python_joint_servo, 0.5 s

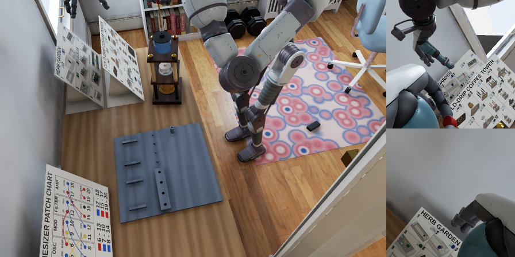R joints 93 45 -71 92 -121 78 -135, 817 -219 463, 0 0 -100, 100 0 0, 119, tips 21 -14 152, 30 130 154, 6 130 155. L joints 76 24 -48 123 53 -101 43, 564 -59 510, 6 -4 -100, -83 55 -7, 3, tips 26 -41 132, 28 -72 135, 9 -56 78. Torso joints 557. Base. Camera 881 1011 1162, -24 -55 -80, -91 41 -1
right.servo_j([1.620, 0.777, -1.238, 1.605, -2.110, 1.365, -2.351])
right.gripper.move(0.119)
right.move_thumb(0.021, -0.014, 0.152)
right.move_index(0.030, 0.130, 0.154)
right.move_middle(0.006, 0.130, 0.155)
left.servo_j([1.332, 0.417, -0.840, 2.155, 0.932, -1.757, 0.744])
left.gripper.move(0.003)
left.move_thumb(0.026, -0.041, 0.132)
left.move_index(0.028, -0.072, 0.135)
left.move_middle(0.009, -0.056, 0.078)
torso.move(0.557)
base.move(0.000, 0.000, 0.000)

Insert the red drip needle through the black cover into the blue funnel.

left.servo_j([1.286, 0.435, -0.862, 2.169, 0.892, -1.722, 0.737])
left.gripper.move(0.000)
left.move_thumb(0.029, -0.055, 0.126)
left.move_index(0.030, -0.058, 0.127)
